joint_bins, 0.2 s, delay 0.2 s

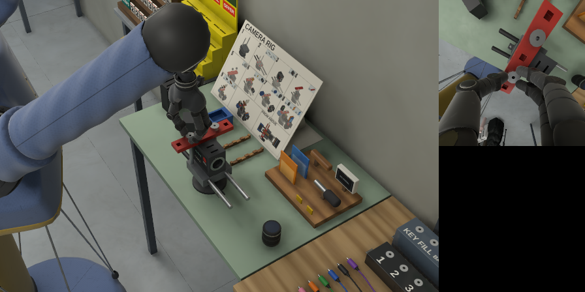R joints 132 16 -121 128 -53 22 -119, 552 7 206, 0 0 -100, 72 -69 0, 14, tips 0 -19 176, 15 17 178, -15 19 177. Torso joints 628. Base. Camera 406 -1204 1342, 14 70 -70, 98 -20 -1

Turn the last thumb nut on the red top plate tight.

124 131 133 128 122 127 202 0 128 128 128 128 128 128 128 128 128 128 128 128 128
